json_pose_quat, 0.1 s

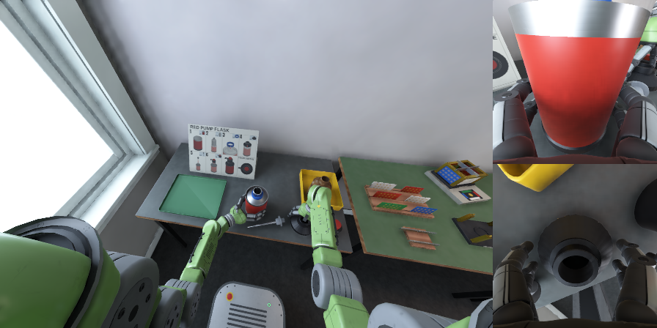R 484 -223 26, -1 -1 -100, -50 -86 1, 126, tips 19 -71 147, 18 71 146, -18 71 146, -18 -71 147. L 526 29 57, 71 -69 -13, -70 -71 0, 103, tips 18 60 148, 18 -59 147, -18 -59 147, -18 60 147. Base. Camera 110 12 853, 65 11 -75, 16 -99 0
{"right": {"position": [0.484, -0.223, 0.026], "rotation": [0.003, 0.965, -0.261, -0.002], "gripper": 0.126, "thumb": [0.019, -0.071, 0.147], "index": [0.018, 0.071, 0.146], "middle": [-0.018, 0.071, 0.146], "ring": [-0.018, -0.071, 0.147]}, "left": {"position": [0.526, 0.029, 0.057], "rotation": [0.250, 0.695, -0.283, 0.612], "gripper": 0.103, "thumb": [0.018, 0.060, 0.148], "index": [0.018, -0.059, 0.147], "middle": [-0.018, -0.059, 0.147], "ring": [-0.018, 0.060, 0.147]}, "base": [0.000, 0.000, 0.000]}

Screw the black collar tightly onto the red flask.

{"right": {"position": [0.484, -0.223, 0.016], "rotation": [0.002, 0.965, -0.261, 0.001], "index": [0.018, 0.071, 0.147], "middle": [-0.018, 0.071, 0.147]}, "left": {"position": [0.526, 0.030, 0.057], "rotation": [0.251, 0.695, -0.283, 0.612], "gripper": 0.088, "thumb": [0.018, 0.021, 0.146], "index": [0.018, 0.003, 0.134], "middle": [-0.019, 0.002, 0.135], "ring": [-0.018, -0.001, 0.136]}}
